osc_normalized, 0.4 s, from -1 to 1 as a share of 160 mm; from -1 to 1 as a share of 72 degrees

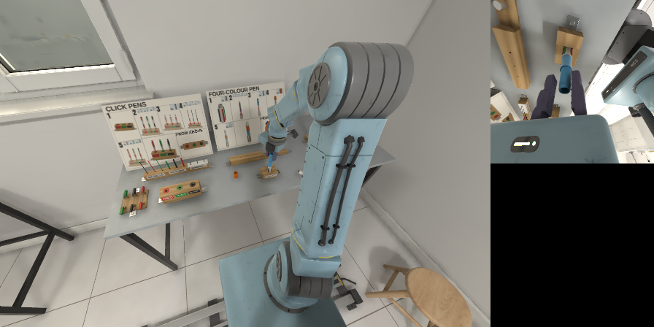R 452 -90 122, 0 0 -100, -89 -45 1, 25. Camera 16 162 610, 65 -19 -73, -28 -96 0

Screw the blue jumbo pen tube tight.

[0.028, -0.006, 0.000, 0.001, -0.001, 0.334, 1.00]
